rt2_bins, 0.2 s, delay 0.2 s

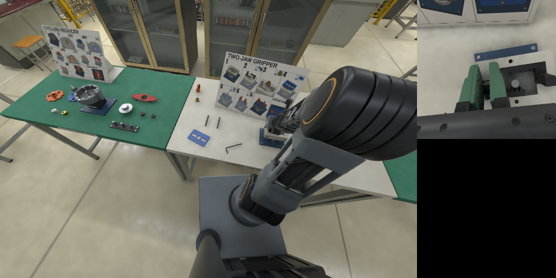R 403 -175 104, 54 -16 -82, -28 -96 0, 12. Base. Camera 7 163 661, 51 -3 -86, -5 -100 0

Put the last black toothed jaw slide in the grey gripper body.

0 128 128 128 127 128 128 183 128 128 128
